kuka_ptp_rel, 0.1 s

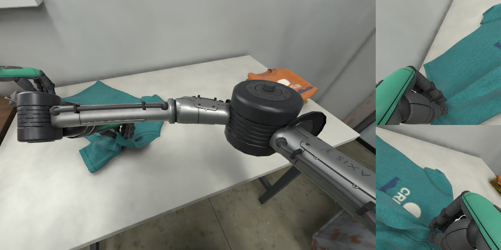R joints 93 -12 -89 81 41 -108 116, 476 170 69, 11 4 -99, 88 -48 8, 0, tips 16 37 125, 22 52 126, 4 51 125, -12 47 121, -28 49 109. L joints 86 54 -66 44 112 -67 -52, 652 442 70, 2 -12 -99, -82 57 -9, 0, tips 15 -40 126, 20 -55 127, 4 -51 126, -13 -47 122, -28 -49 109. Torso joints 182. Base. Head -4 36. Camera 174 -6 425, 67 -6 -74, -7 -100 1

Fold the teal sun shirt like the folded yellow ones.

R: PTP_REL {A1 2.27, A2 0.38, A3 -0.78, A4 0.30, A5 2.08, A6 0.82, A7 0.22}
R: GRIP(0.4)
L: PTP_REL {A1 0.35, A2 0.78, A3 0.16, A4 1.52, A5 -0.17, A6 0.55, A7 1.27}
